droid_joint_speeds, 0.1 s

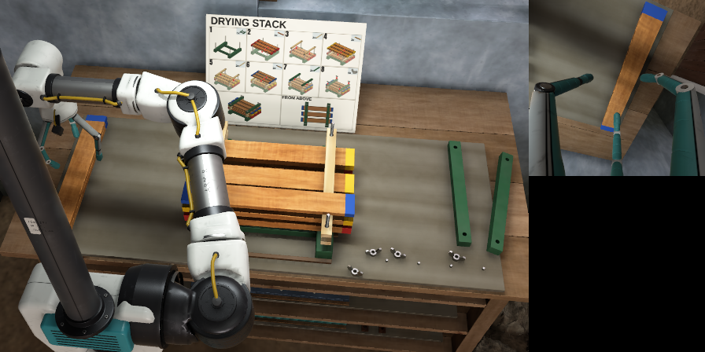R joints 106 -10 -93 78 101 -88 9, 531 241 137, -1 -1 -100, 19 98 -1, 102, tips 0 -58 200, 49 29 200, -50 29 200. Torso joints 283. Base. Camera -348 -327 1302, 59 7 -81, 10 -99 -1

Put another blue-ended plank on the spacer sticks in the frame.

[-0.16, -0.31, -0.24, -0.41, -0.05, 0.20, -0.58, 0.41, 0.000, 0.000, 0.000, 0.000, 0.000, 0.000, 0.000, 0.000, 0.000, -0.001, 0.000, 0.000, 0.00]
